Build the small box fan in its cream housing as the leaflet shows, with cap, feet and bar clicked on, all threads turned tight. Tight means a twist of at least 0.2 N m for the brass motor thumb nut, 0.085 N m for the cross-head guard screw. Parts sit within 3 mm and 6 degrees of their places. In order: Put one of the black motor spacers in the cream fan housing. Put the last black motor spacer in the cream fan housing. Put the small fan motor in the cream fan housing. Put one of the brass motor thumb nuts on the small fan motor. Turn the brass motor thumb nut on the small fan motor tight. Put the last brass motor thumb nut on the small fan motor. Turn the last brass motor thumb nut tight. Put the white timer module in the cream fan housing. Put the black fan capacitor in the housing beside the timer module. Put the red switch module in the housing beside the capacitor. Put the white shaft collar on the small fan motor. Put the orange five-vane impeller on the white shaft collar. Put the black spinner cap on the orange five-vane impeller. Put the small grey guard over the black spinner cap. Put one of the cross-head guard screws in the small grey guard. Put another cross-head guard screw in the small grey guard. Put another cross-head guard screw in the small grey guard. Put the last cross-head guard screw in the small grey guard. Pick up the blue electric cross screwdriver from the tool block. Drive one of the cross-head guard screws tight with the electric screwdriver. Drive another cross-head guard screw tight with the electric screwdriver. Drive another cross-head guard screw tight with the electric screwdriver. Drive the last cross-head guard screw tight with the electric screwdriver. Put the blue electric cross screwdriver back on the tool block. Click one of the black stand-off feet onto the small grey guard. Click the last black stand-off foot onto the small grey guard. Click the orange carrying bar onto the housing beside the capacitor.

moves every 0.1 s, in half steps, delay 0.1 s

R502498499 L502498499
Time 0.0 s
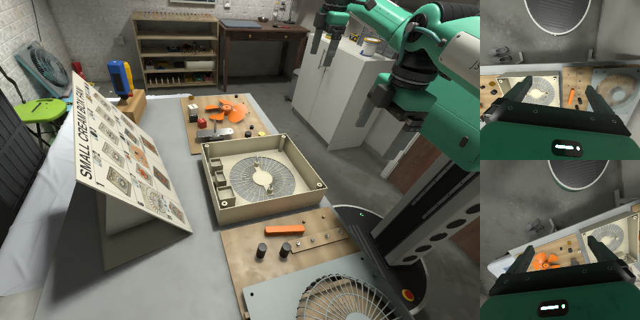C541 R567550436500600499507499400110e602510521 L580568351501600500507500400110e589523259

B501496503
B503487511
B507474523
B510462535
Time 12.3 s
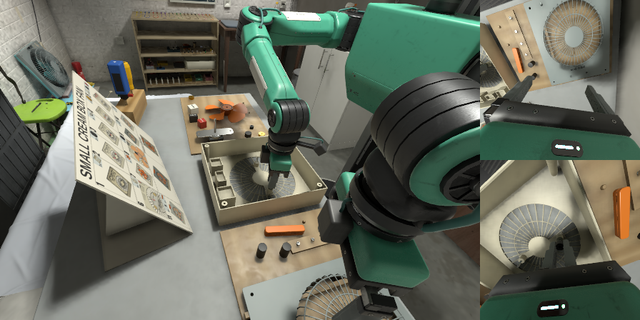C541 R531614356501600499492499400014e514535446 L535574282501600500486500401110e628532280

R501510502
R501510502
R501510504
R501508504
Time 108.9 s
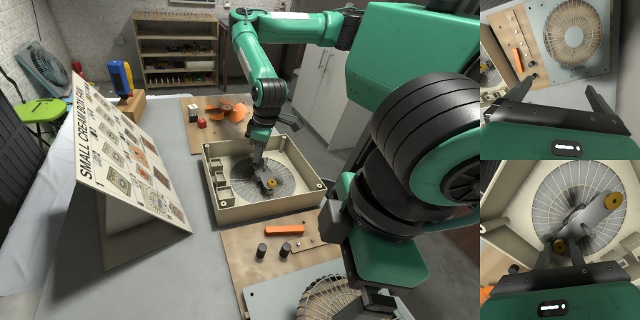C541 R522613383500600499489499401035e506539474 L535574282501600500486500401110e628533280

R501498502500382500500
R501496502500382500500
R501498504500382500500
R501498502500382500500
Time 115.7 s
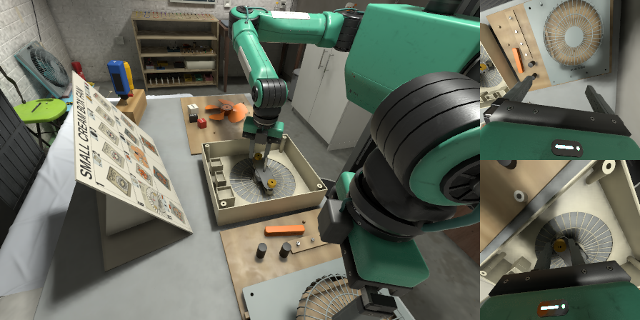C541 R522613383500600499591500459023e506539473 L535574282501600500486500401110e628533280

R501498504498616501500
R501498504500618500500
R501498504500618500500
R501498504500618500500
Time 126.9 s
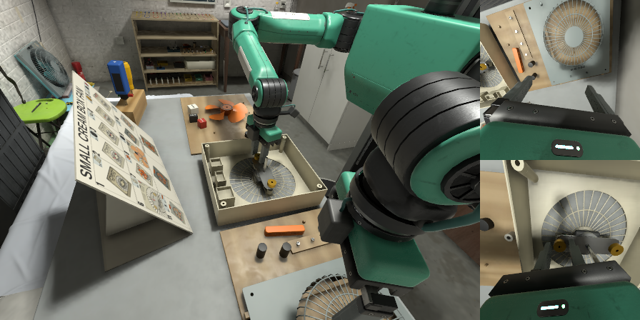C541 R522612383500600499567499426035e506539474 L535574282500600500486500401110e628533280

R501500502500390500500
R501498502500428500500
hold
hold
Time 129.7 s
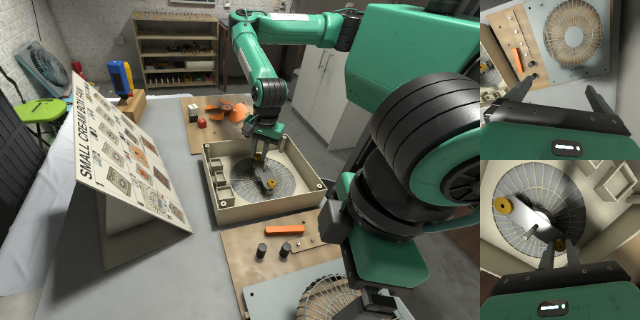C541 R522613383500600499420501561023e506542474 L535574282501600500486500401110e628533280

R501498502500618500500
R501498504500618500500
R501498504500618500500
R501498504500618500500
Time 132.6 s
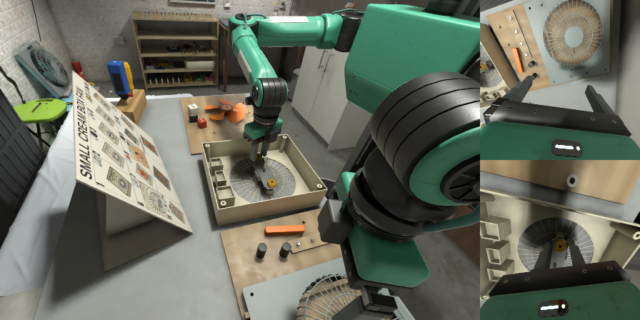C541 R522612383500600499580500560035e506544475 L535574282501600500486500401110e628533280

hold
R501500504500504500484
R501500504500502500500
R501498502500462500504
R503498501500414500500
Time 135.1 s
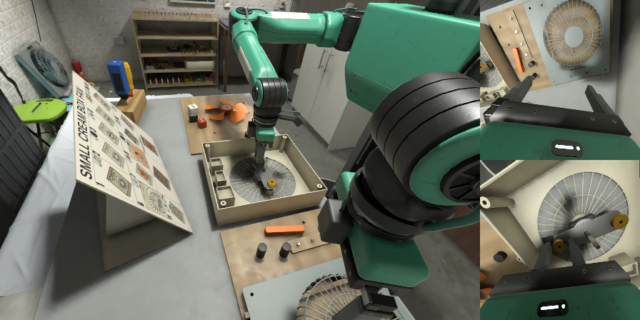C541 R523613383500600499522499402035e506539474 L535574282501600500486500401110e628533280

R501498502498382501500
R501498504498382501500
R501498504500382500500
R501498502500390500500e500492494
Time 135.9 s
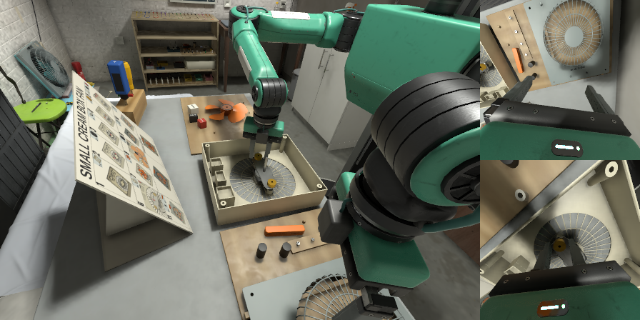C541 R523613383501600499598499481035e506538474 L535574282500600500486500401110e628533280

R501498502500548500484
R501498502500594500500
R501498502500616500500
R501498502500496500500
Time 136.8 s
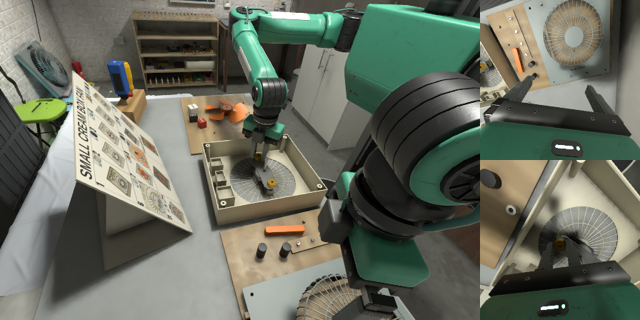C541 R523613383501600499588499453024e506539474 L535574282501600500486500401110e628533280

R501504502498508501500
R501506502500520500500
R501506502500528500500
R501504504500534500500
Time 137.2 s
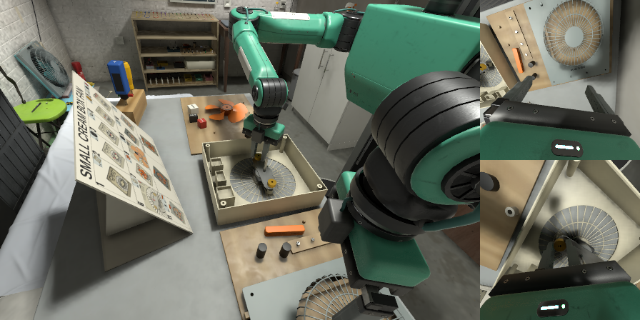C541 R522613383500600499583499445024e506539474 L536574282500600500486500401110e628533280

R501504504500534500500
R501504504500534500500
R503504503500536500500
R503504503500536500500e500500496
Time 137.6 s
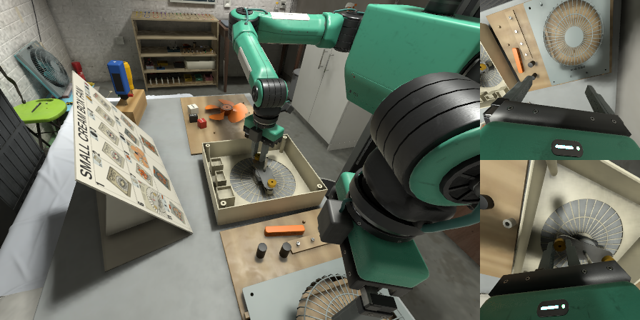C541 R522613383500600499568499427023e506540474 L535574282501600500486500401110e628533280

R503504503499534498500
R503504503499522498500
hold
hold
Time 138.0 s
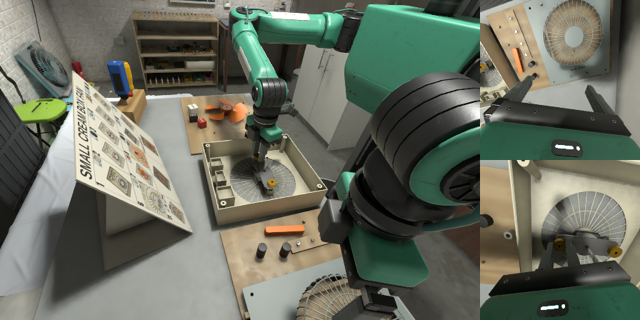C541 R522613383500600499554499416023e506539474 L535574282501600500486500401110e628533280

R503504501500506500500
R503504501500512500500
R503504501500520500500
R503504501500526500500
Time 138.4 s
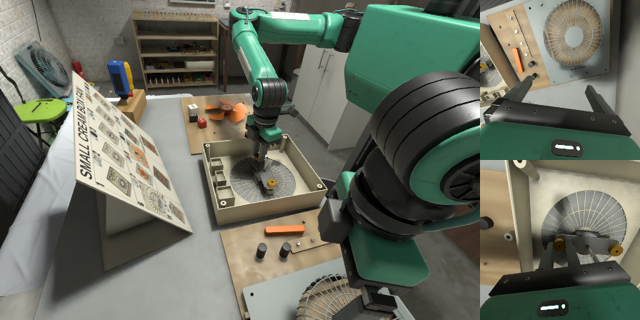C541 R522613383500600499550499413023e506539474 L535574282500600500486500401110e628533280

R503504501500530500500
R503504501499530498500
R503504501499520498500
hold
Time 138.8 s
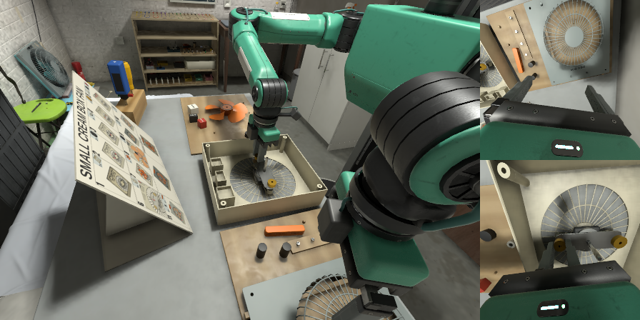C541 R522613383500600499533499406023e506540474 L535574282501600500486500401110e628533280

hold
R501498502500500500500
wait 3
R501498502500500500510
hold
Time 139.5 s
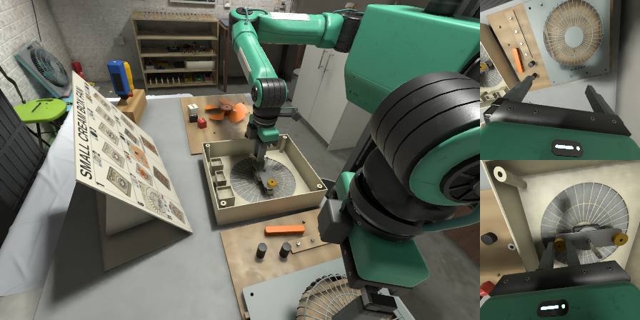C541 R522613383500600499532499405023e506540474 L535574282501600500486500401110e628533280

hold
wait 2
R501486504500502500500
R501468504500504500500
R488448520498518501500
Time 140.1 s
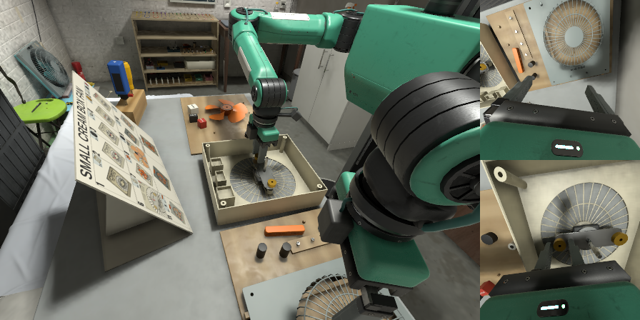C541 R522611383500600499531499405033e506538474 L535574282501600500486500401110e628533280

R469438540498536501500
R449452566500560500500
R435478581502578499517
R428496589500588500500
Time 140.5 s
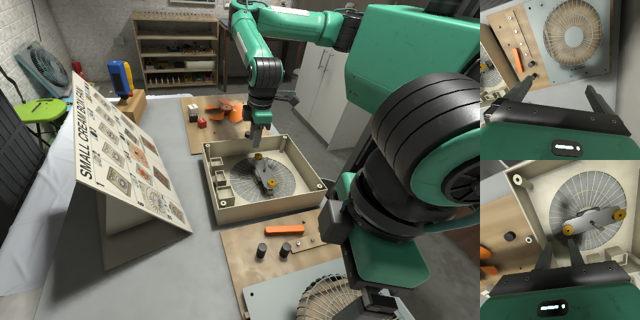C541 R515601393500600499500499400033e506534488 L536574282500600500486500401110e628533280

R427500591500592500500e507496588
R428500591500590500500
R428500589500590500500
R428500589500590500500
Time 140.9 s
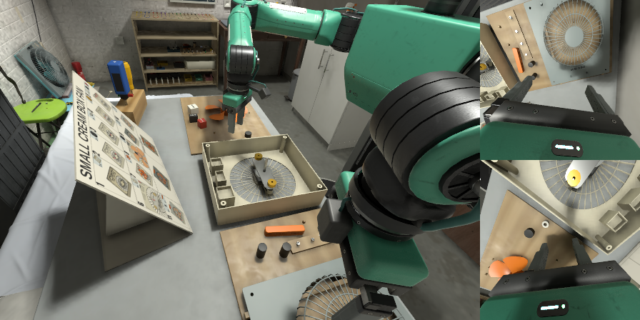C541 R499601411500600499439499420050e508534506 L535574282501600500486500401110e628533280

R428500589500592500500
R428498589500592500500
R428498589500590500500e520496555
R427498587500590500500 Le494502502
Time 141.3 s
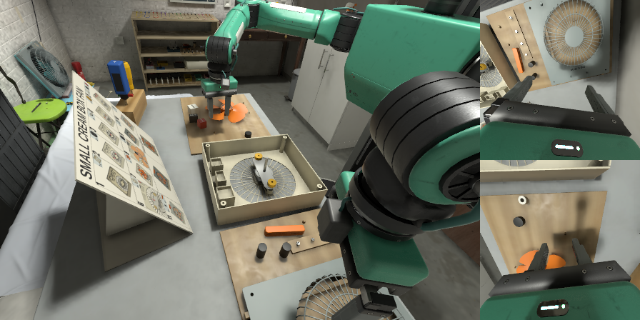C541 R484601430500600499403500475050e512534521 L535574282501600500486500401110e628534280

R429498586500590500500e518502545
R430498588502590499500
R428504591502590499500
R429510582501588502500
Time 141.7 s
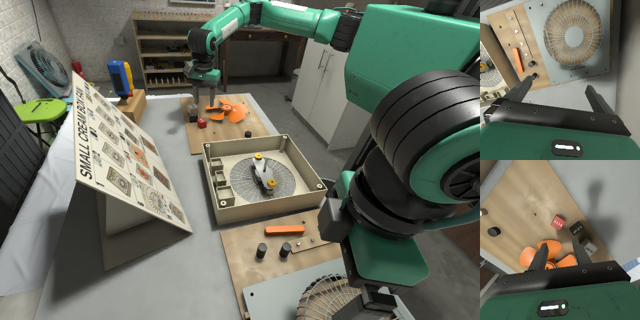C541 R469602448501600499408501539050e516535530 L535574283501600500486500401110e628533280

R439526574501586502500
R460538550501568502500
R482538524501548502500
R496526506500524500500
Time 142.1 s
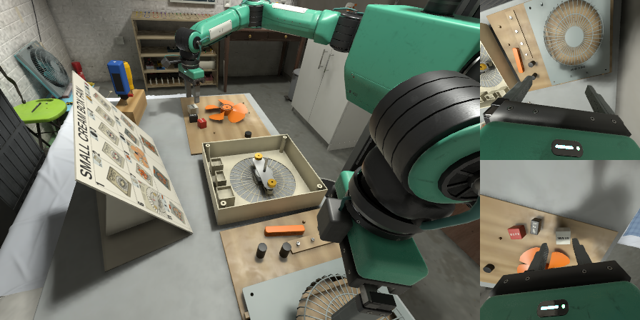C541 R457608461500600498442501581050e517538533 L535574283501600500486500401110e628533280

R503510501500508500500
hold
hold
hold
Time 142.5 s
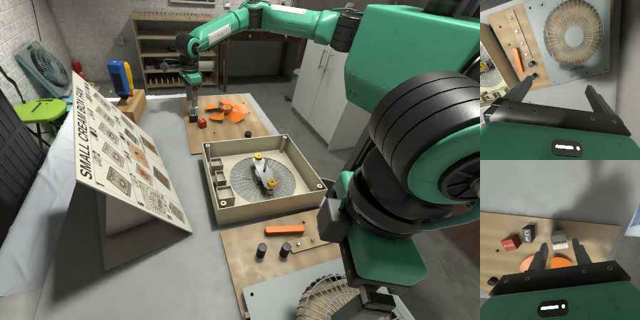C541 R457610462500600498448501585050e517538533 L535574283501600500486500401110e628533280

hold
R504498499
R503496497
R503496497
hold
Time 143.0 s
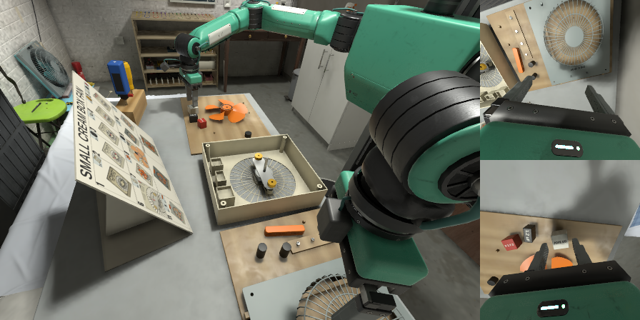C541 R457610461500600499447501585050e517538533 L535574283501600500486500401110e628533280

hold
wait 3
R505514502502502499500e494502491
R506530504502504499500e494504491
R504536505
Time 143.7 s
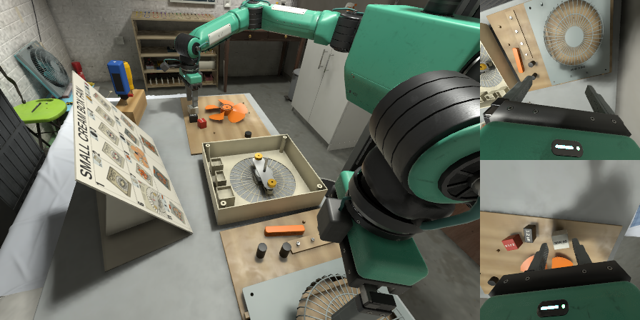C541 R458612461500600499448501586050e517539532 L535574283501600500486500401110e628533280

R503530503501502502500
R503518501
hold
hold
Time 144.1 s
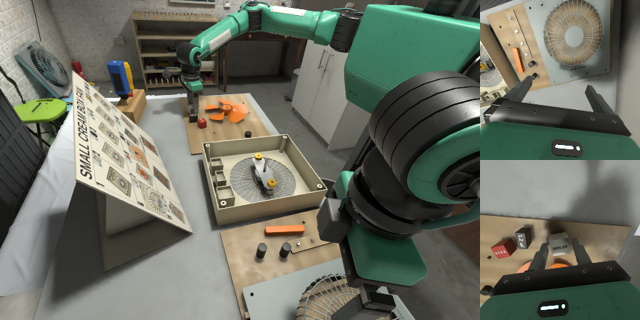C541 R458618462500600500449500586050e517540532 L535574283501600500486500401110e628533280

R503498501500500500460
R503498501500500500460
R503498501500500500460
R503498501500500500490
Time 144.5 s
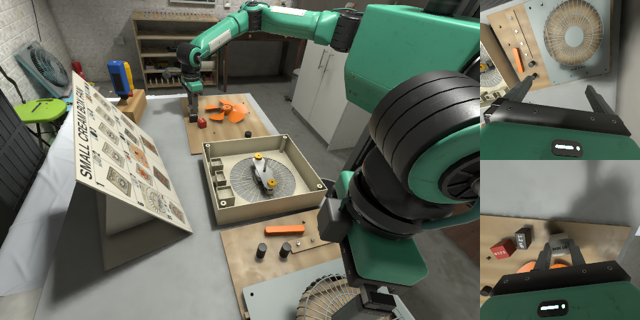C541 R458618462500600500449500586035e517540532 L535574283501600500486500401110e628533280

R503498501500500500490
R502498499500500500490
hold
hold
R501498502
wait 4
R502478499
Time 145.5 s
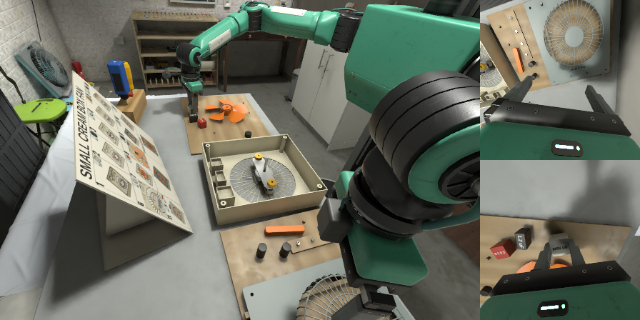C541 R458618462500600500449500586035e517540532 L535574283501600500486500401110e628533280

R504456499
R506428489500498500500
R511412474500490500500
R521422444500464500500
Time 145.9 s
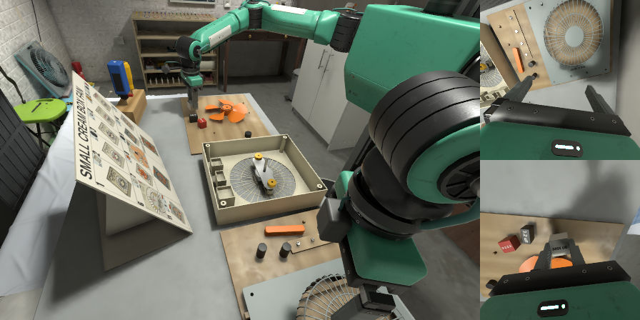C541 R459608461500600500448500586035e517536532 L535574283501600500486500401110e628533280

R531448417500440500500
R537474397500426500500e472484434
R538490390499424498500
R540496389499424498500
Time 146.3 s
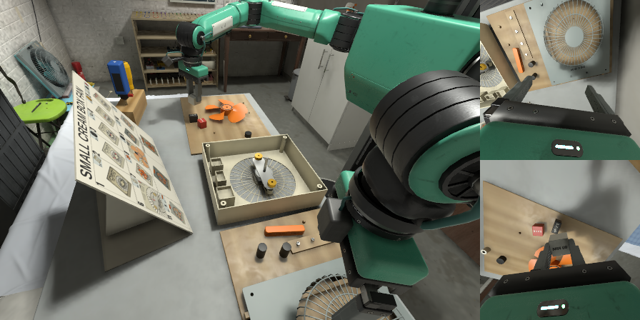C541 R465598443500600500417500556035e512533521 L535574283501600500486500401110e628534280

R541498391500424500500
R541498391498424501500
R540500389498424501500
R540498389500424500500
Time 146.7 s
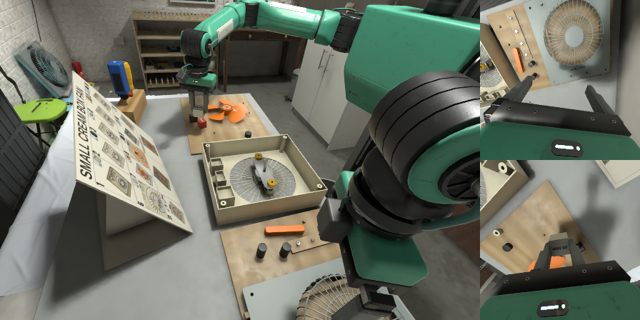C541 R473598420500600500400500505035e507533504 L535574283501600500486500401110e628533280

R540498389500424500500e488502399
R541498391499424498500e494500397
R541498391497424499500
R539496392498424501500
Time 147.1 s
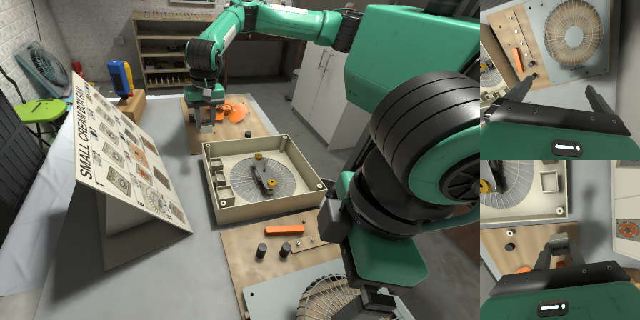C541 R481599396501600500413501451035e506534483 L535574282501600500486500401110e628534280

R539496392498424501500
R541498391500424500500
R539498392500424500500
R539498392498424501500
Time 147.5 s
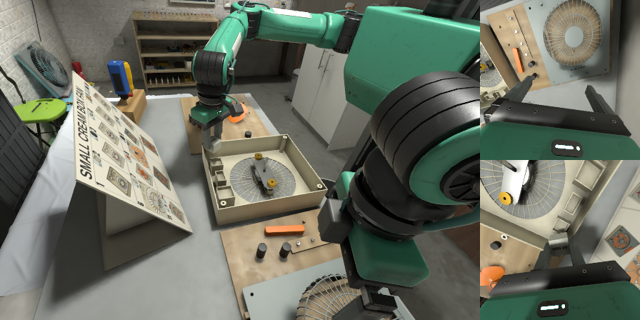C541 R489598373501600500451501413035e508535462 L535574282501600500486500401110e628534280

R539500392498424501500
R537512399498426501500
R534526411498430501500
R520538443498446501500
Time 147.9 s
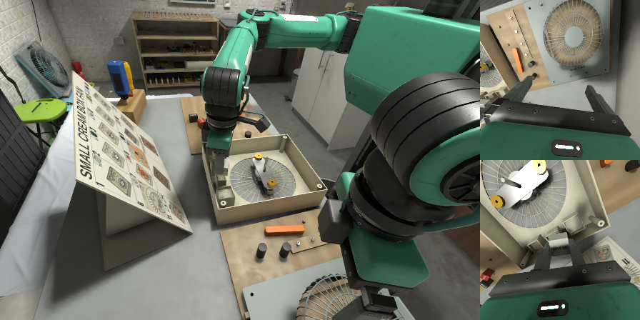C541 R496600351501600500503500400035e516539440 L536574282500600500486500401110e628534280

R509536475498462501500
R503524497
R501508504500494500500
hold
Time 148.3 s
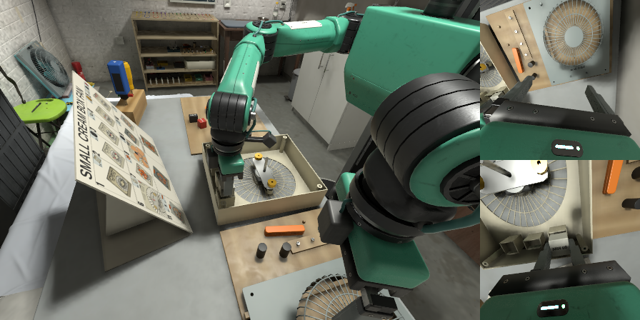C541 R498607345501600499525499403035e518542436 L535574282501600500486500401110e627534280

hold
hold
hold
R500496504
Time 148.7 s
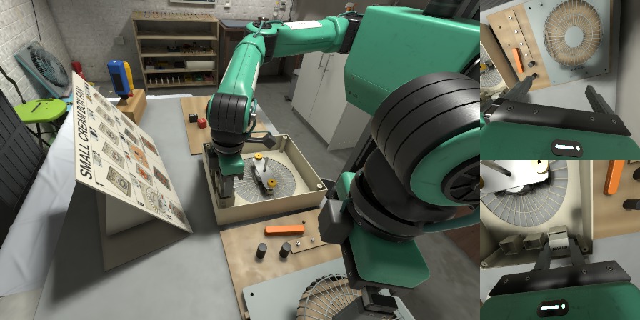C541 R498607345501600500526500403035e518542436 L535574282501600500486500401110e628534280

R498496507
hold
hold
hold
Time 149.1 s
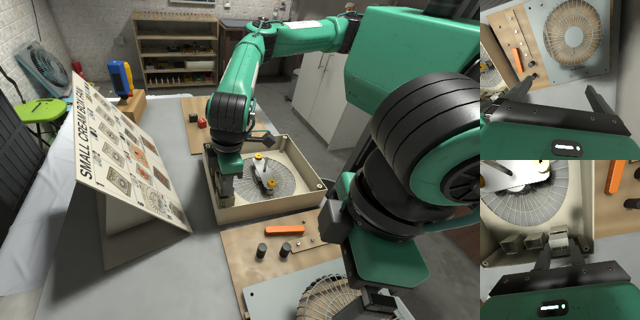C541 R498607345501600500526500403035e518542437 L535574282501600500486500401110e628534280

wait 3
R501500504
R501504504498500501500
R501508504
R501510504
R501510504
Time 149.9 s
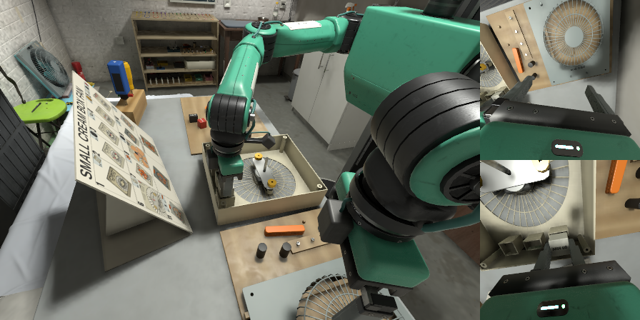C541 R498609346501600499526499403035e518543437 L535574282501600500486500401110e628534280

R501510504
R501510504
R501510502
R501506502
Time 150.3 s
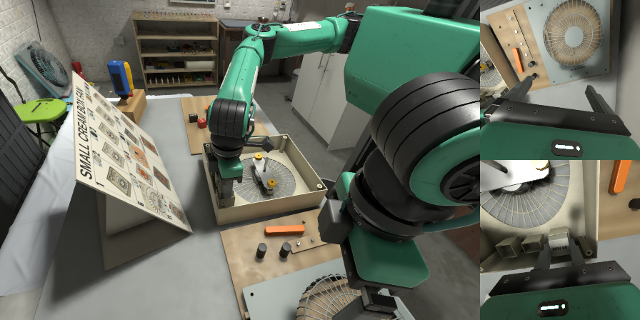C541 R498611346501600499526499403035e518544437 L535574282501600500486500401110e628534280

hold
R501500504
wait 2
R501500504500500500510
hold
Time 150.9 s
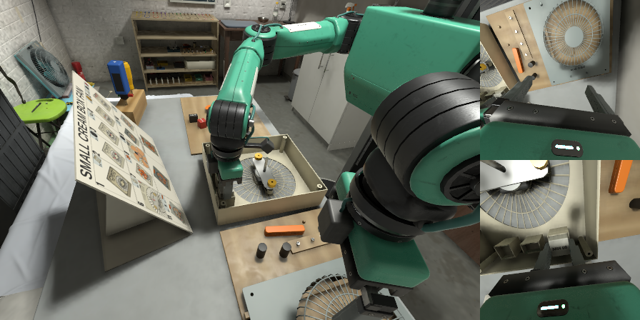C541 R498611345501600499526499403037e518545437 L535574282501600500486500401110e628534280

hold
hold
R501488502
R501472502
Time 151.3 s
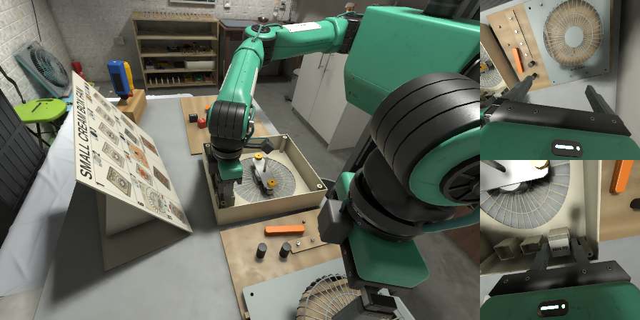C541 R498611346501600499526499403045e518544437 L535574282501600500486500401110e628534280

R496460517500508500500
R487458544500520500500
R475466572500532500503
R465476596500542500500
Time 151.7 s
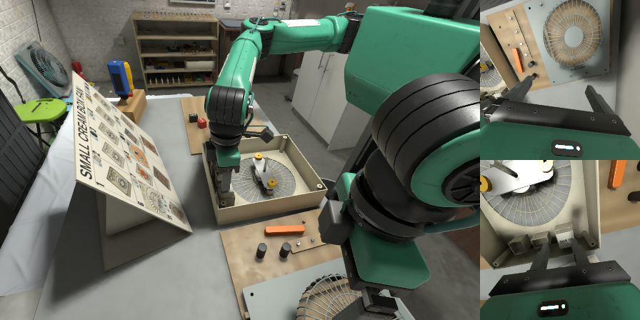C541 R495604353500600499513499401048e514540445 L535574282500600500486500401110e628534280

R461486608499546498500
R461490612499548498500
R460492611500548500500
R460496611500546500500
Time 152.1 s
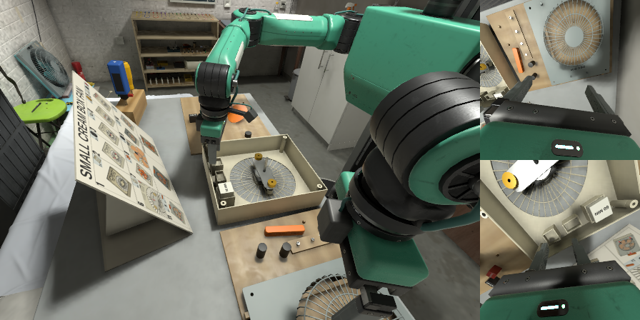C541 R487601375500600499479499402048e507538467 L535574282501600500486500401110e628534280

R460498611500546500500
R460498611502546499500
R460498611502548499500
R462500610499548498500e502496585
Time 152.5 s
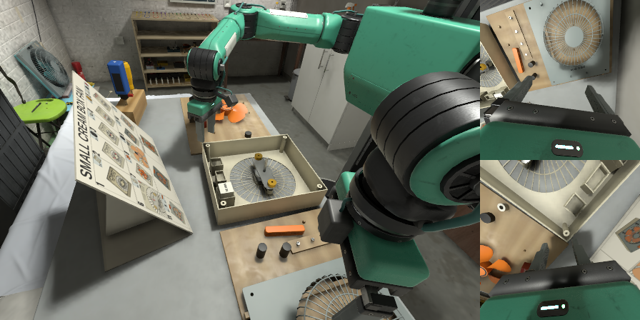C541 R478601398500600499448499415048e505537488 L535574282501600500486500401110e628534280

R460502611499548498500
R460504611500546500500
R461506608500546500500
R461508608500546500500
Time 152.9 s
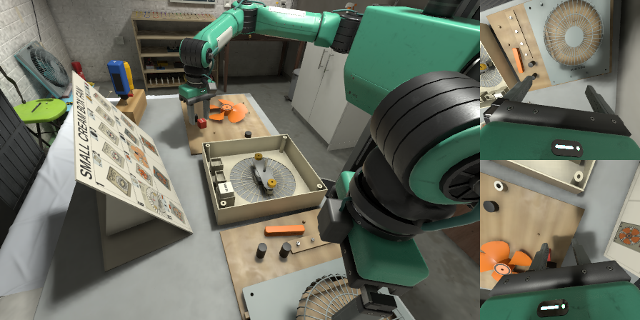C541 R470602421500600498422499437048e508537507 L535574282501600500486500401110e628534280

R462514605502546499500
R463522603502546499500
R470526583500538500500
R483530554500528500500
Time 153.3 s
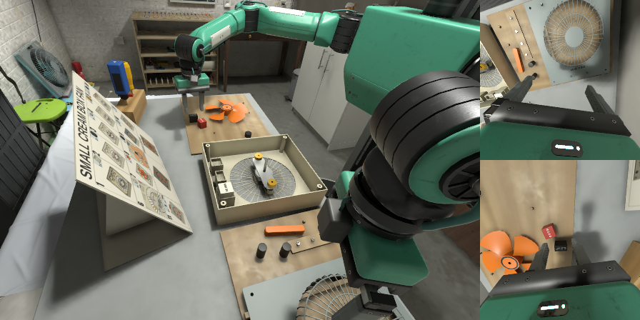C541 R462607441500600498406500465048e512539520 L535574283501600500486500401110e628534280

R492524524500516500500
hold
R501500502501502502500
hold
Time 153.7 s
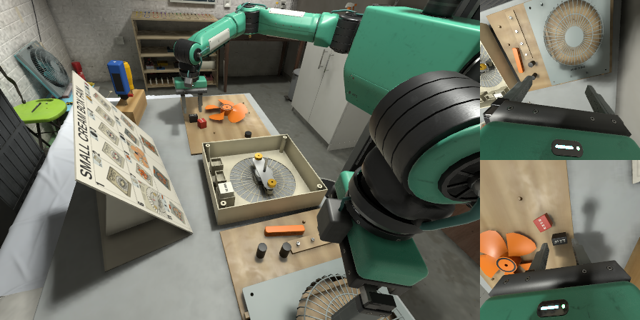C541 R461610444500600498404500472048e512541522 L535574282501600500486500401110e628534280

hold
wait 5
R502498499
R503498497
hold
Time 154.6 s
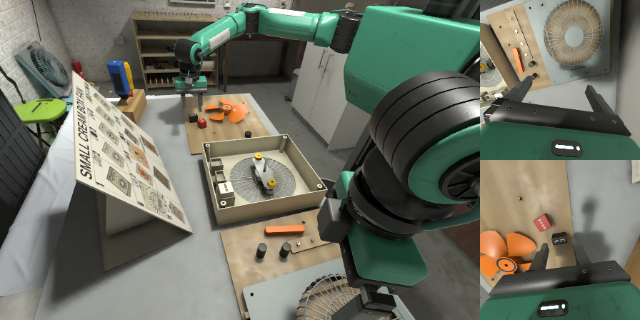C541 R461610444500600499404499472048e512541522 L535574283501600500486500401110e628534280

hold
hold
R503514503e497498493 Le498492501
R503528503502498499500
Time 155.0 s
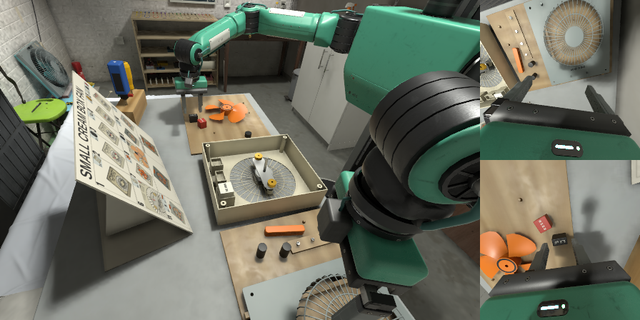C541 R461610444500600499404499472048e512541522 L535574283501600500486500401110e628533280

R503534501
R503532501
R502516499
hold
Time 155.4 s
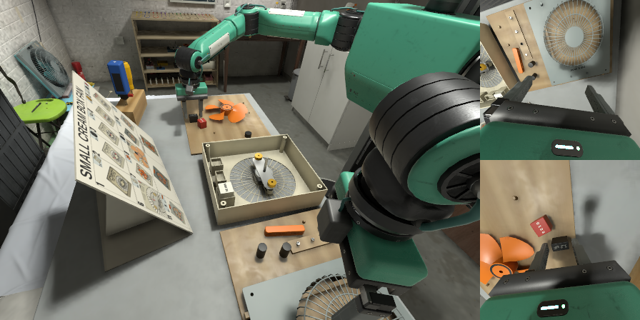C541 R461617444500600500404500471048e512542521 L535574282501600500486500401110e628533280

R503498501
R503498501498500501460
R500498500500500500460
R500498500500500500460
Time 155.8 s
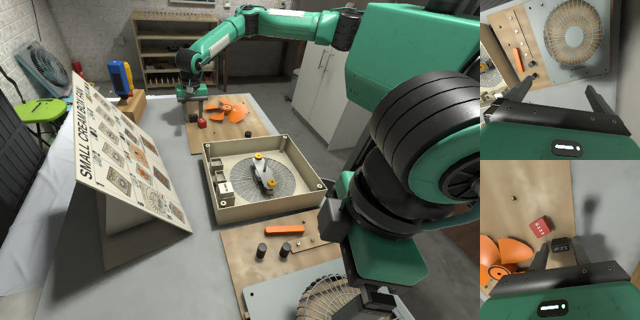C541 R461617444500600499404500471033e512543521 L535574283501600500486500401110e628533280

R503498501500500500490
R503498501500500500490
R503498501500500500490
hold
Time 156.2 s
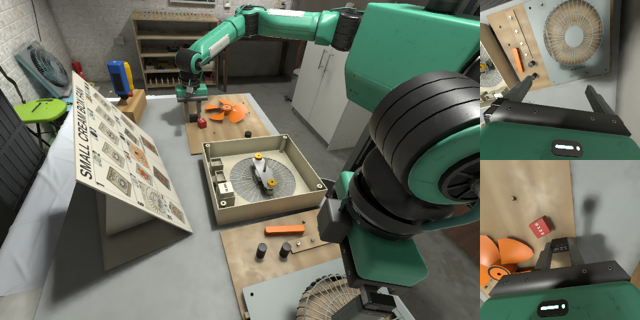C541 R461617444500600499404500471033e512543521 L535574283501600500486500401110e628533280

hold
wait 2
R503478501
R504456499
R507430484500498500500
